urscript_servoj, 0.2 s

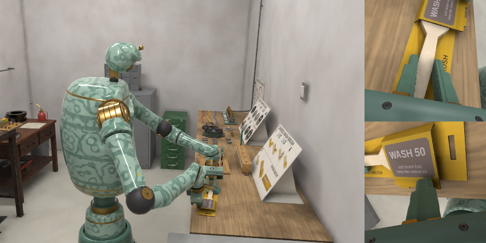R joints 22 47 -40 113 78 -76 -97, 409 -176 31, 22 45 -86, -28 -82 -50, 0. L joints 56 7 -65 46 124 -76 113, 496 -48 18, -21 -75 -63, -96 27 -1, 21. Torso joints 370. Base. Camera 88 -1390 729, 18 95 -26, 98 -18 3
servoj([0.3824, 0.8146, -0.6975, 1.9792, 1.3643, -1.3278, -1.6985]) # right
rq_move(255) # right
servoj([0.9806, 0.1157, -1.1413, 0.8084, 2.1607, -1.3341, 1.9661]) # left
rq_move(206) # left
set_torso([0.370])
set_base([0.000, 0.000, 0.0000])

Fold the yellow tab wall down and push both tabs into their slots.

servoj([0.3870, 0.8161, -0.6998, 1.9933, 1.3653, -1.3396, -1.6638]) # right
servoj([0.9752, 0.1080, -1.1374, 0.7892, 2.1512, -1.3184, 1.9510]) # left
rq_move(235) # left
